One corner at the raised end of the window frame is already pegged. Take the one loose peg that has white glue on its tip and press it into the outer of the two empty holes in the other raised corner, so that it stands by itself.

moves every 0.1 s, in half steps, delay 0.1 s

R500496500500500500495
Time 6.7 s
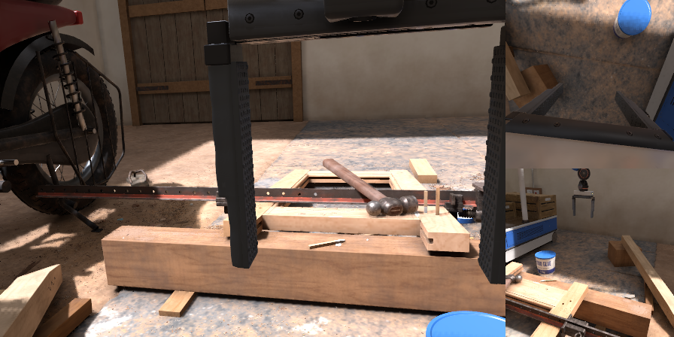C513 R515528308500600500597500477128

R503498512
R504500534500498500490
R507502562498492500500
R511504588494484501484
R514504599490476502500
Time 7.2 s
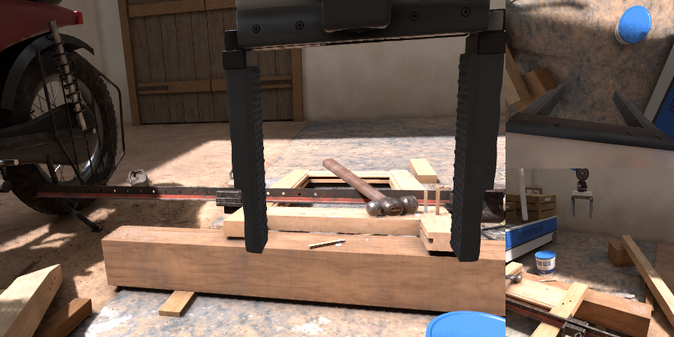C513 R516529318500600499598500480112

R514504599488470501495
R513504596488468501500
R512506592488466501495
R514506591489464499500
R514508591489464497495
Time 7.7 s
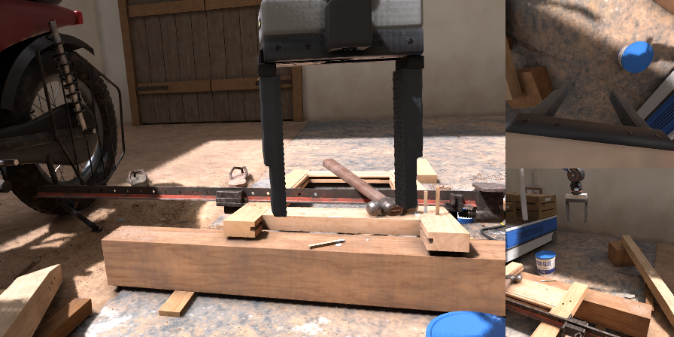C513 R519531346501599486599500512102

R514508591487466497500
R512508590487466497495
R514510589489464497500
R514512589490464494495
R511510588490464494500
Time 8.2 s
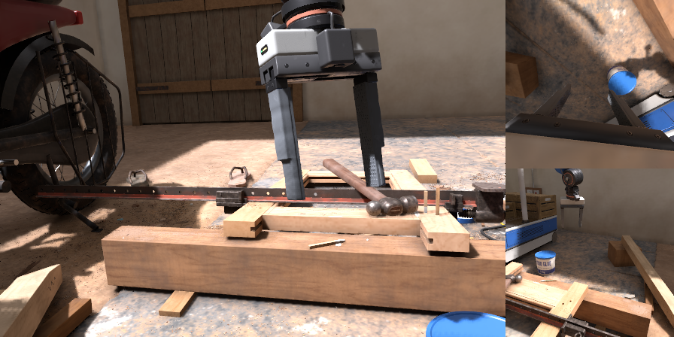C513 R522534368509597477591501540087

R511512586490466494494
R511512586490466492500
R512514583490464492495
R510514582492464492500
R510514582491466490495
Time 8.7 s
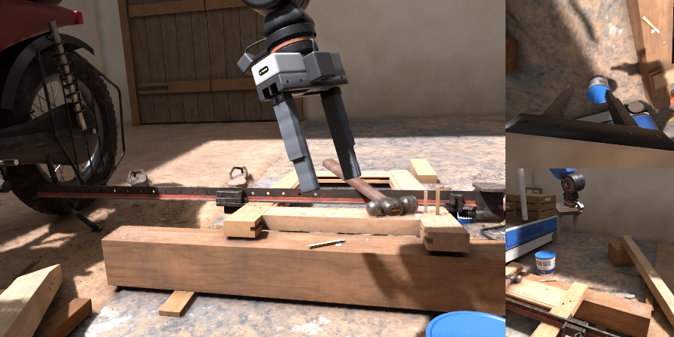C513 R525538391524593473574501568076

R511516580493466489500
R510518576493466489495
R509516572493464489500
R509520572495464489495
R508520568497464488500
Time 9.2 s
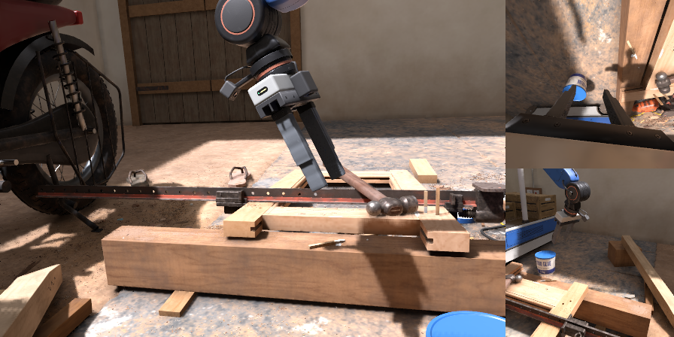C513 R528544412541588477549501587061

R506520566497464488494
R507520562497466488500
R507522560497466488495
R505522554499464486500
R506524550499464486495
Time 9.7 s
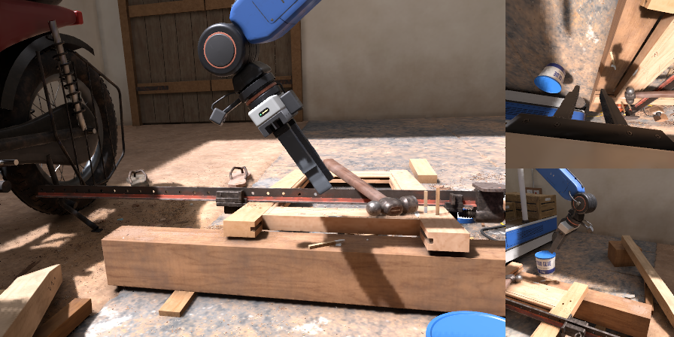C513 R529550429555582489519501598050

R505524546501464487500
R505524544501464487500
R501526539503464487500
R503530538503464487500
R502534534503468489500
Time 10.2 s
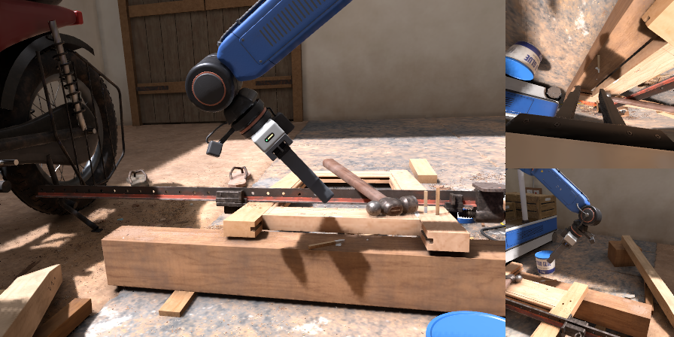C513 R530558441566575509486501599045

R503542530504474491500
R503542520503482495500
R500534510
R499522504502498500500
hold
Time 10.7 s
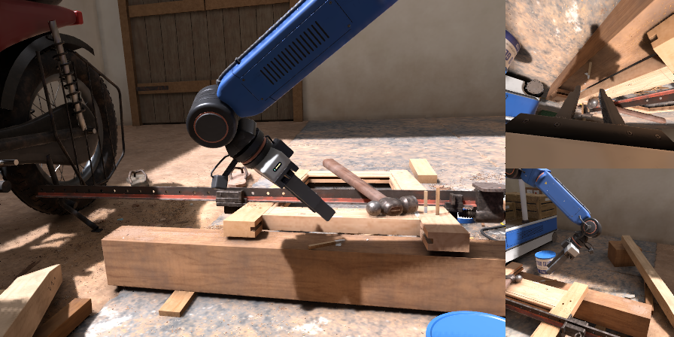C513 R531569446567571521470500595045

hold
hold
hold
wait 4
R502494500
R502492500
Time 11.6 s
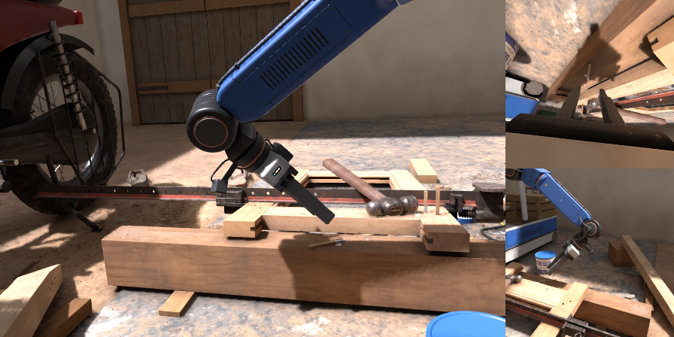C513 R530569446568571521470500595045

hold
hold
hold
R501508494500500500489
R499522488500500500477
R497532488
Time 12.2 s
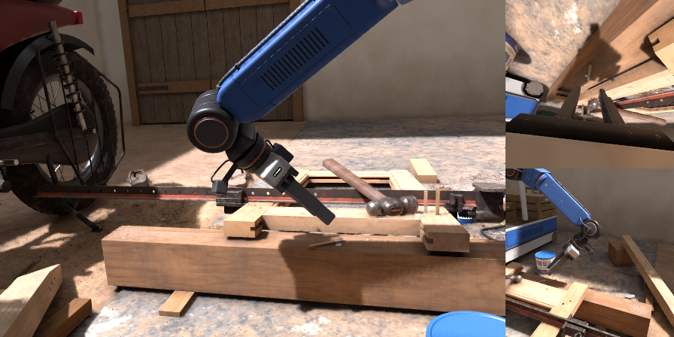C513 R531571446568571521470500595045

R498534492
R501534496
R501534498
R500522498
R500512498
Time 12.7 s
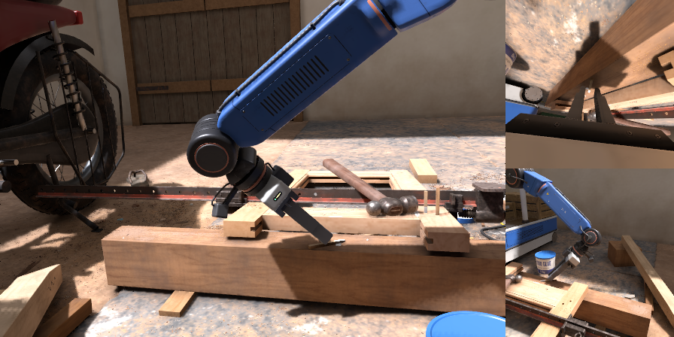C513 R530580444568570521470500595022

hold
hold
hold
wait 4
R500498502
hold
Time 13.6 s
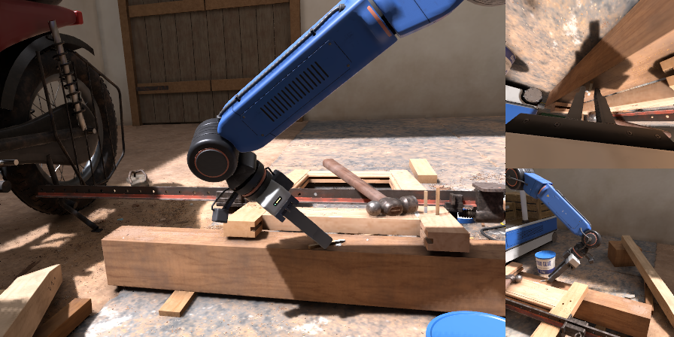C513 R530582444568571521470500595022

hold
hold
R500496498500500500478
hold
hold
hold
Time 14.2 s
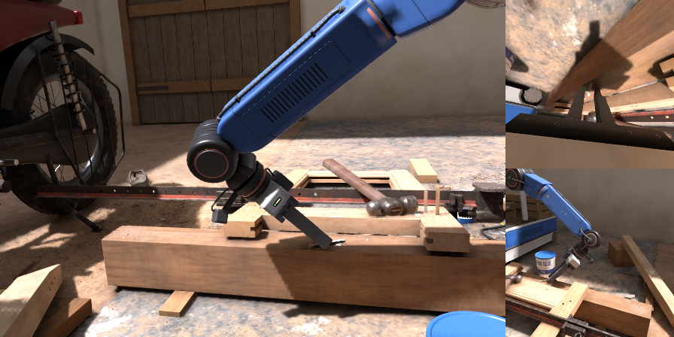C513 R530582444568571521470500595014

hold
hold
R500484502
R500462502
R496436507498500507500
R488420517494500518500
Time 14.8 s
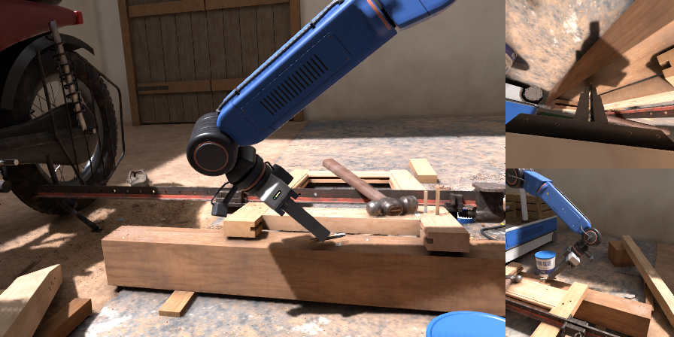C513 R530577445567571521470500595005

R483418525490502527500
R484434527488502534500
R482448529486502536500
R479454532487504538500
R476458535487504538500
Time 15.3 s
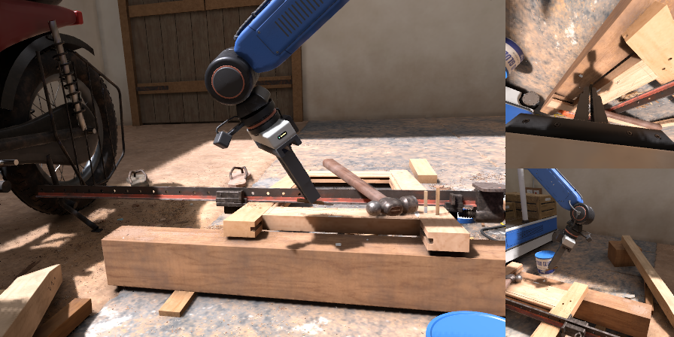C513 R525561451546588513471502596005

R474464537486502536500
R471468540486502536500
R471472542487502538500
R470476545487502538500
R469480543487502538500
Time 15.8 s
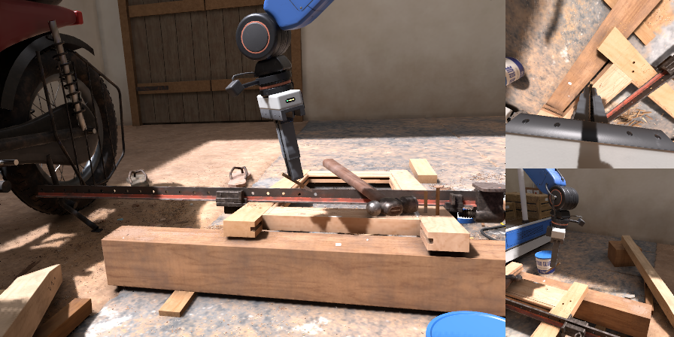C513 R518553462515599500472504596005

R467486541486502536500
R467486543486502536500
R467492543487502538500
R469494541487502538500
R468498539487504538500
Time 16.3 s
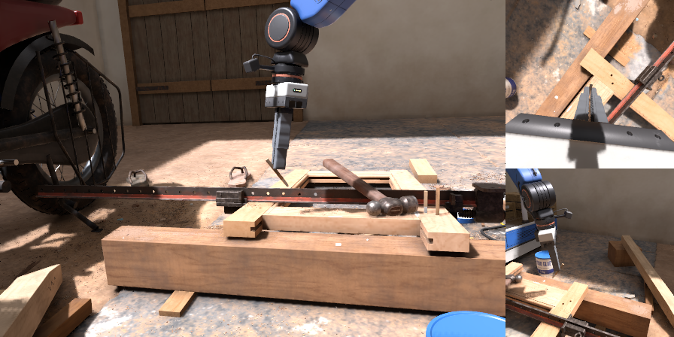C513 R509551474482598488472507596005

R470504538486504536500
R472506536487502538500
R473508531487502538500
R474512527487502538500
R475516525486502536500
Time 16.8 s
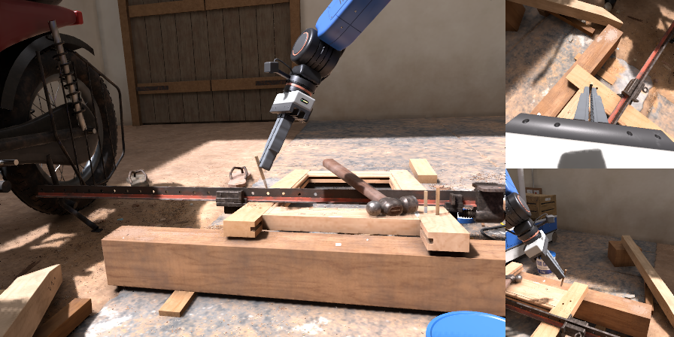C513 R502553483451584477471509595005

R479520522486502534500
R481522515489502531500
R486526512492502525500
R491526506495502514500
R494520501
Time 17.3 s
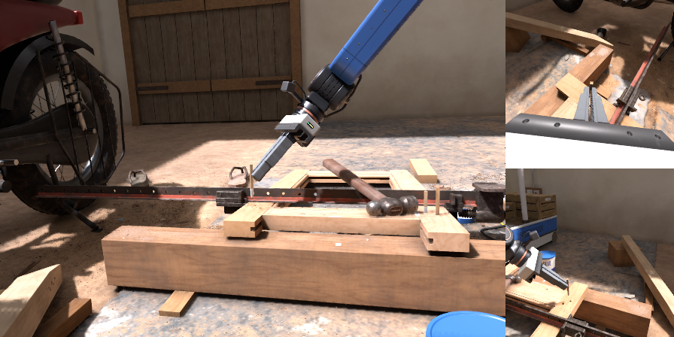C513 R497560488431566470470511595005

hold
hold
hold
hold
hold
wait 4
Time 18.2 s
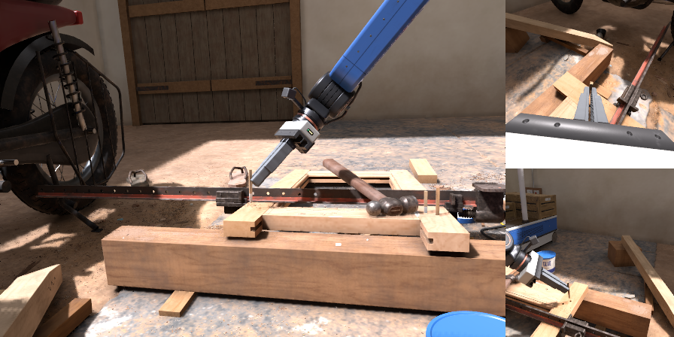C513 R496563488430565470470511595005

R497502497
R495508495
R497508495
R499504496
R500504498
R500506498
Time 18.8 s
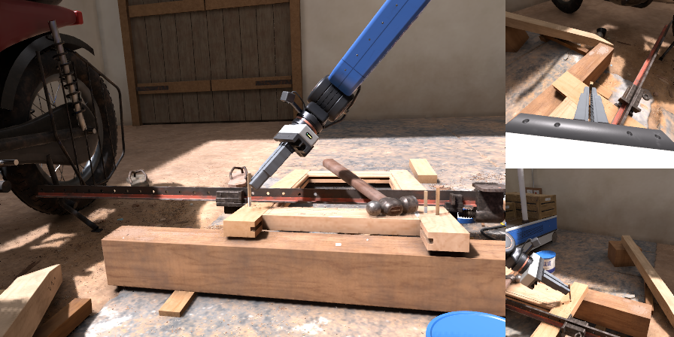C513 R495565487430565470470511595005

R500504498
R500502498
R500502498
R500502498
hold
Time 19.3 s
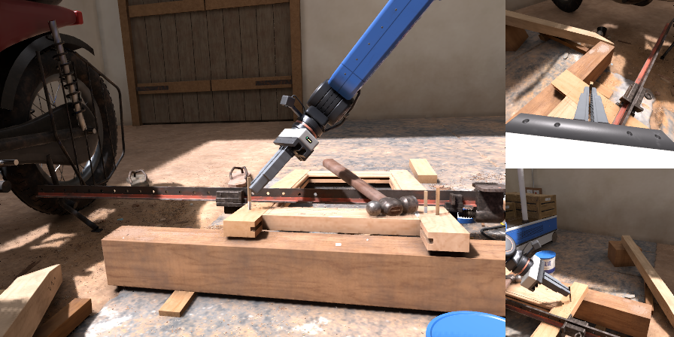C513 R495567487430565470470511595005

hold
R500504498
R500510498
R499514496
R499514496
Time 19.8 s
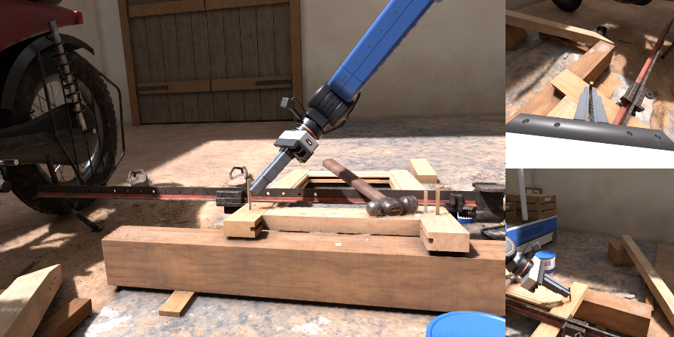C513 R495568487430565470470511595005

R501518496
R501520496
R501524496
R501528494
hold
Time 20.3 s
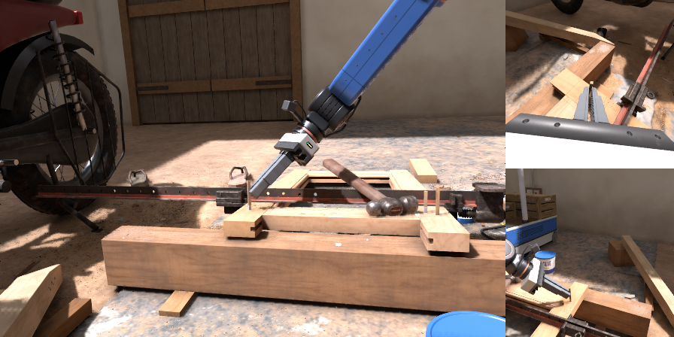C513 R495569487429563470470512595006

R501526494
R501522496503500495500
hold
hold
R501512496
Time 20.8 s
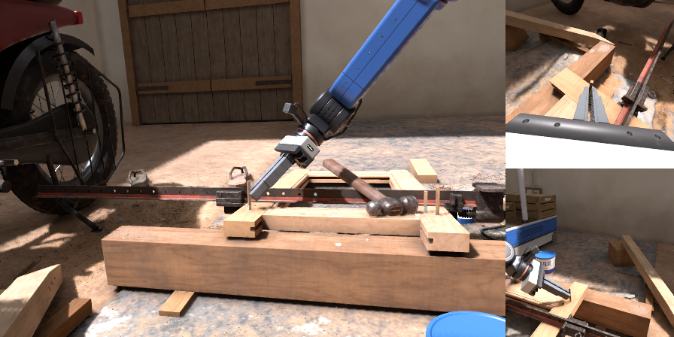C513 R495570487428563469469511595006

R501502498
R501496498
R502492500
R502490500
hold
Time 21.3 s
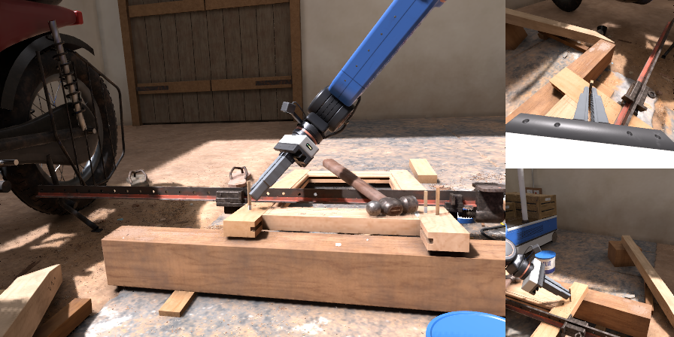C513 R495570487430565470470511595005

hold
hold
hold
R500492500
R502496500500500500528
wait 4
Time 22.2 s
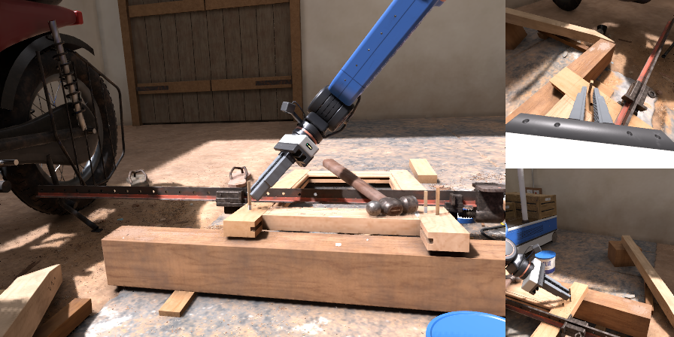C513 R495570487430565471470511595031

hold
R500492500
R509480504
R518466508500500500516
R531444515
R540430519500500500536
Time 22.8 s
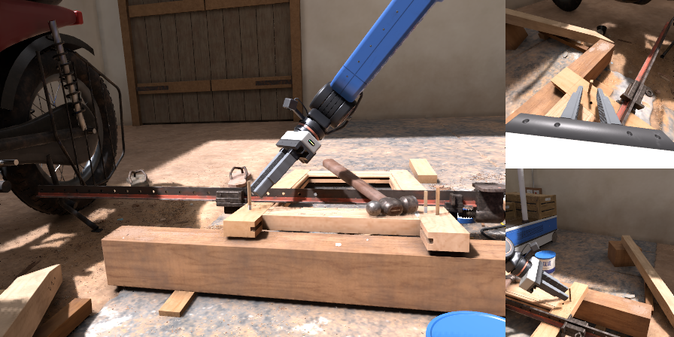C513 R497567488430565471471511595034

R547420523
R546422522500498500516
R539434517
R528452514
R516472506
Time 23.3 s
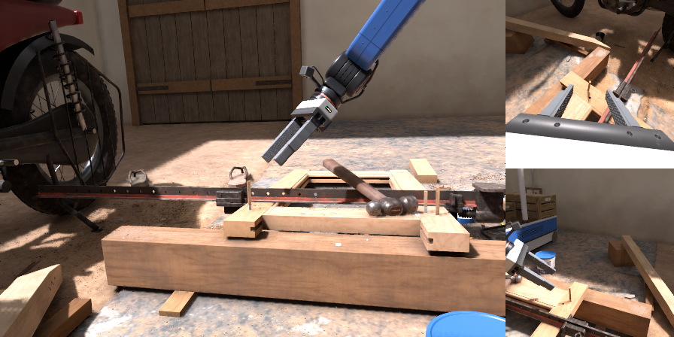C513 R508550493430565470470511595080

hold
hold
hold
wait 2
R500496500
hold
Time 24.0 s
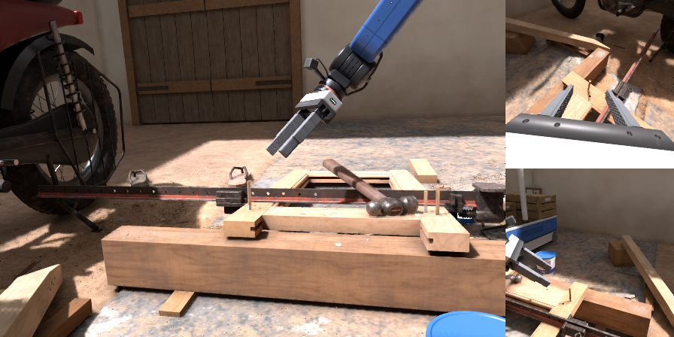C513 R510547494430565470470511595080

hold
hold
hold
hold
hold
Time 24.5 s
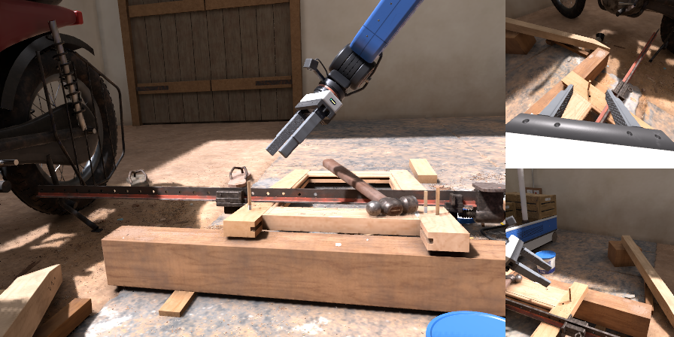C513 R510547494430565470470511595080

hold
hold
hold
hold
hold
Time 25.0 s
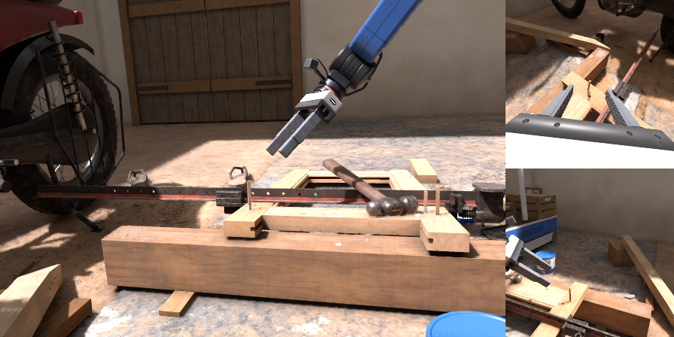C513 R510547494430565470470511595080

done
